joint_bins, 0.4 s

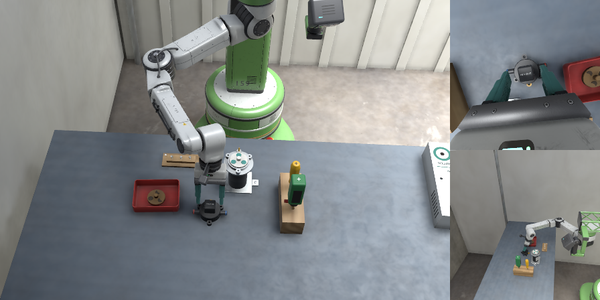R joints 60 84 -90 89 -106 72 31, 897 -117 946, 34 0 -94, 0 -100 0, 62. Torso joints 414. Base. Camera 1807 -57 2344, -62 -1 -78, -4 100 2

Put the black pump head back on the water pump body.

128 120 121 124 121 119 125 168 128 128 128 128
